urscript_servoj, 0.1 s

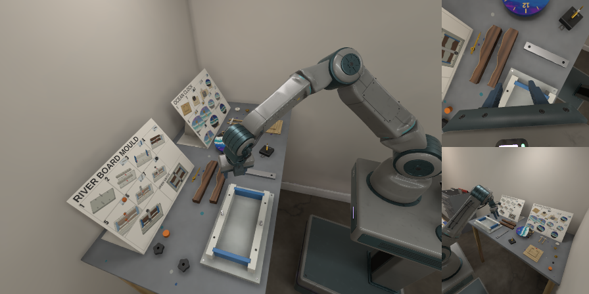R joints 6 46 56 88 123 -74 116, 594 220 140, 19 -23 -95, -80 -60 -2, 56. Torso joints 519. Base. Camera 384 656 704, 38 -65 -66, -90 -43 -9
servoj([0.1004, 0.8018, 0.9719, 1.5309, 2.1452, -1.2868, 2.0258])
rq_move(126)
set_torso([0.519])
set_base([0.000, 0.000, 0.0000])

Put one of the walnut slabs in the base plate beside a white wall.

servoj([0.1618, 0.9131, 0.9525, 1.3540, 2.2435, -1.2964, 2.0507])
